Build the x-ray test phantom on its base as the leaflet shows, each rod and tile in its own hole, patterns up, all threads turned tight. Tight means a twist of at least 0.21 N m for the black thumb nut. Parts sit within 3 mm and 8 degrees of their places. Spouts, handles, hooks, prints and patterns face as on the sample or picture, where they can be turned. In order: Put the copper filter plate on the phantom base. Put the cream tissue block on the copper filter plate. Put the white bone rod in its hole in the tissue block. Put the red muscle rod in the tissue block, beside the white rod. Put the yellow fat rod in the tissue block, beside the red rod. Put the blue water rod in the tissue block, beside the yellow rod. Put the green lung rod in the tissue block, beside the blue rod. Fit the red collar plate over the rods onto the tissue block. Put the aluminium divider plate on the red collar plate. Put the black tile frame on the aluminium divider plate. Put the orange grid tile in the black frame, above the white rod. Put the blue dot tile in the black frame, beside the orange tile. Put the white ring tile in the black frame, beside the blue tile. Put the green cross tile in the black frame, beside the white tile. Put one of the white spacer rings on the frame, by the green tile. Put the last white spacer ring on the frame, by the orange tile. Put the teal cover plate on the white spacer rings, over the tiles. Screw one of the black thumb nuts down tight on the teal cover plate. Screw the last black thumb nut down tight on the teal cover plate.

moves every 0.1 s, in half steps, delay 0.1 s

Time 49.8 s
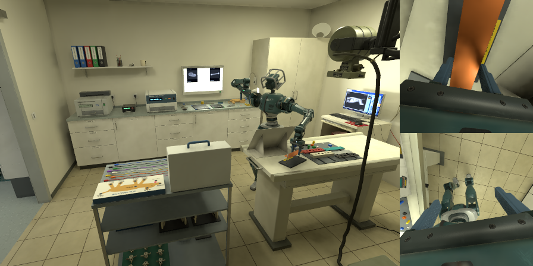C519 R628613830499600500438500579110e610572902 L709697664499600500443500582051e755624721

L500542500e484508495
L500556500
L500558500
L500548500
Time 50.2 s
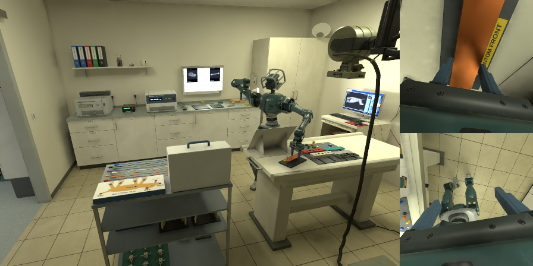C519 R628613830499600500438500579110e610572902 L709709664499600500443499582051e751628721

L500530500
L500512500
hold
hold
